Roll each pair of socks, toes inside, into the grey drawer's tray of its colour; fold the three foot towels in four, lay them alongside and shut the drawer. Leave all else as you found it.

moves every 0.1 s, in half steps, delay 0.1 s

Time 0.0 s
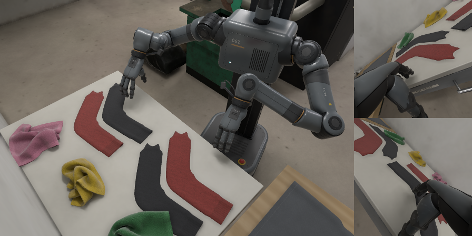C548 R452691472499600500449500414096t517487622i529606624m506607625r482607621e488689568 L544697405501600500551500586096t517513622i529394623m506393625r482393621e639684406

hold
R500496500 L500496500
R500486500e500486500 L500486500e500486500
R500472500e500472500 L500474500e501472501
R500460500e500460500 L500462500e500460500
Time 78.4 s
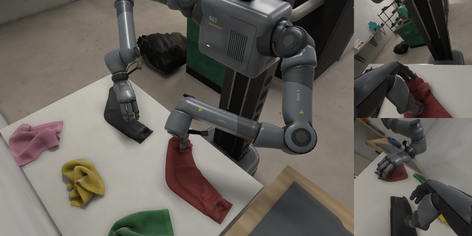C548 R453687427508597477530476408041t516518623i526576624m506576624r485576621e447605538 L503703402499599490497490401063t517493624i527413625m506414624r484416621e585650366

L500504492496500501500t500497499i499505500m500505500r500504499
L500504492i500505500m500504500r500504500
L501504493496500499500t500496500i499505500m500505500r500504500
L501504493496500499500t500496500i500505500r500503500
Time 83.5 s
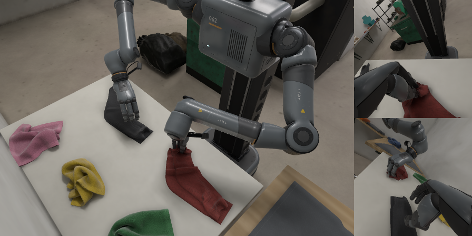C548 R453687427508597477530476408041t516518623i526576624m506576624r485576621e447605538 L503703395499599484497484401001t516463625i524446626m506447626r487452621e586649364

L501482487525500500500
L500482489525500500500
L499484490521500499500
L499488493516500499500
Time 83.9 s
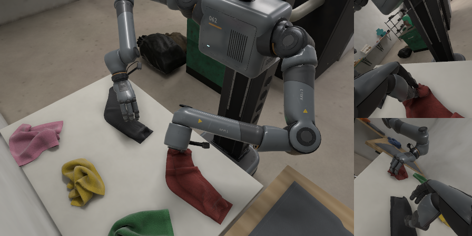C548 R453687427508597477530476408041t516518623i526576624m506576624r485576621e447605538 L503699393499600502497502400000t516463625i524446626m506447626r487452621e586648364

L499494496508500500500
L501498499
hold
hold
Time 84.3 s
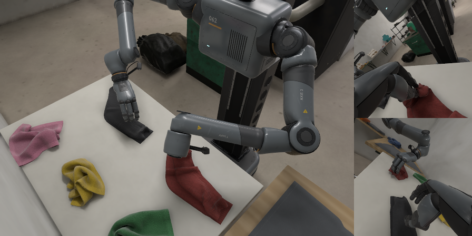C548 R453687427508597477530476408041t516518623i526576624m506576624r485576621e447605538 L503698393500599510497510401000t516463625i524445626m506447626r487452621e586649364

hold
hold
L500500492508500500500
L500500480518500499500
L500500475524500499500
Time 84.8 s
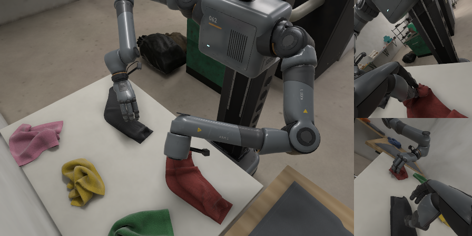C548 R453687427508597477530476408041t516518623i526576624m506576624r485576621e447605538 L503697392500599514497514401000t516463625i524445626m506447626r487452621e586649365

L498500470528500500500
L498500470530500498500
L498502470530500498500
L498504470527500498500
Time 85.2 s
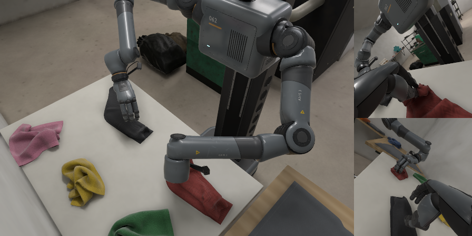C548 R453687427508597477530476408041t516518623i526576624m506576624r485576621e447605538 L503697386501594535497535406000t516462625i524445626m506446627r487452621e583650366

L500510472524500499500
L500514475523502500500
L499518476520502500500
L500518480516500499500
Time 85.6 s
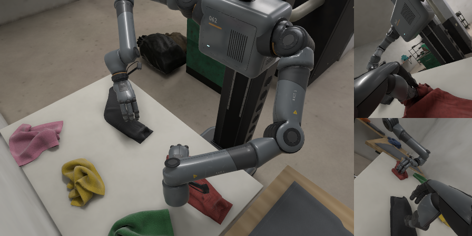C548 R453687427508597477530476408041t516518623i526576624m506576624r485576621e447605538 L503699381501586552497552414000t516462625i524445626m506446627r487452621e577651367

L500516486513500499500
hold
L500502497
hold
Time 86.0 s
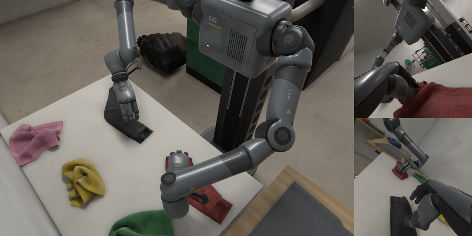C548 R453687427508597477530476408041t516518623i526576624m506576624r485576621e447605538 L502702378502581558497558419000t516462625i524445626m506446627r487452621e571651369

hold
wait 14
L500500503t502481494i499511496m500507496r500499500
L500498503t502488496i499507497m500505497r500497500
L500496503t501501499i500497499m500497498r499490500
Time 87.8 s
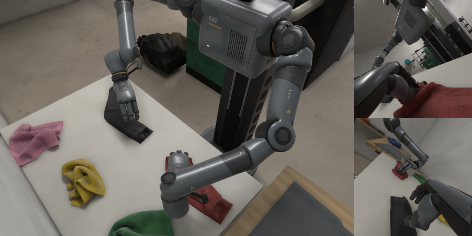C548 R453687427508597477530476408041t516518623i526576624m506576624r485576621e447605538 L502702378502582558497558418000t516462625i524445626m506446627r487452621e571651369

L501496504t501498499i500502499m500501498r500495500
L500496506t501504499i500497499m500496498r499492500
L500496506t500501499i500500499m500499499r500498500
Lt500507498i501494498m500492498r499493500
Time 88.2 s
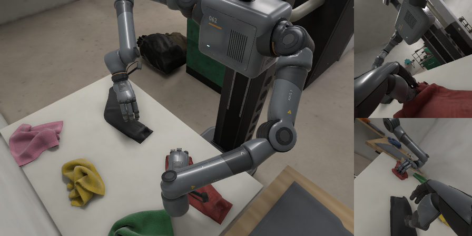C548 R453687427508597477530476408041t516518623i526576624m506576624r485576621e447605538 L502701379502582558497558418003t517463624i524443625m506444625r487445621e572652369

L500498503t500511499i501491499m500491500r499491500
Lt500508500i501492500
L501498501m500496501
hold
